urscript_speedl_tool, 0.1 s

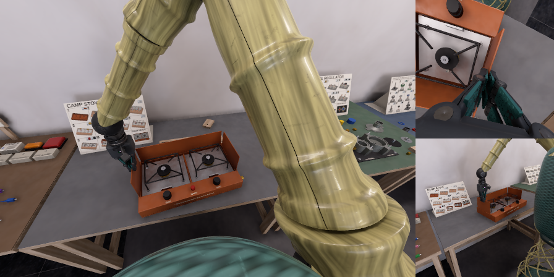R -325 524 404, -2 100 4, -95 0 -30, 3. Base. Head -18 43. Camera 695, 0 68 74, 100 0 0

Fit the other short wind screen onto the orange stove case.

speedl(in_tool([-0.007, -0.001, 0.028, 0.00, 0.00, 0.00]), a=5)
rq_move(255)
set_base([0.000, 0.000, 0.00])
set_head([0.00, 0.00])
